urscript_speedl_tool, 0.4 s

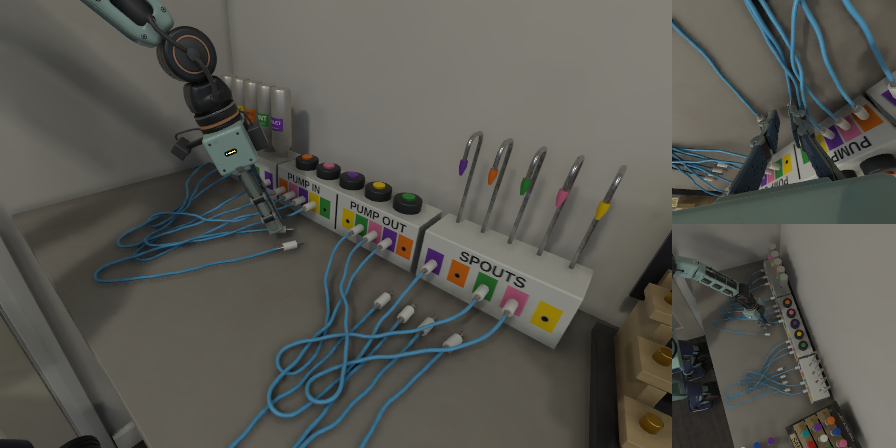R -98 317 530, 36 93 8, -23 1 97, 19. Base. Camera 1227, 3 52 85, 100 -6 0

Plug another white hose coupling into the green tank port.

speedl(in_tool([-0.003, 0.011, -0.008, 0.03, 0.01, 0.06]), a=5)
rq_move(217)
set_base([0.000, 0.000, 0.000])
